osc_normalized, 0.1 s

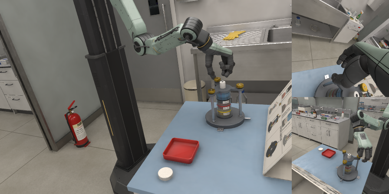R 633 -4 176, 0 0 -100, 50 87 0, 35, tips 27 32 148, 31 86 150, 8 86 150, -14 48 80. Base. Camera 1066 -915 562, -65 65 -40, 75 63 -19

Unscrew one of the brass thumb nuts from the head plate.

[0.046, -0.011, 0.000, 0.000, 0.000, 0.000, 0.28, -0.011, -0.005, 0.002, 0.000, 0.000, 0.000, 0.000, 0.000, 0.000, 0.000, 0.000, 0.000, 0.000, 0.000, 0.000]
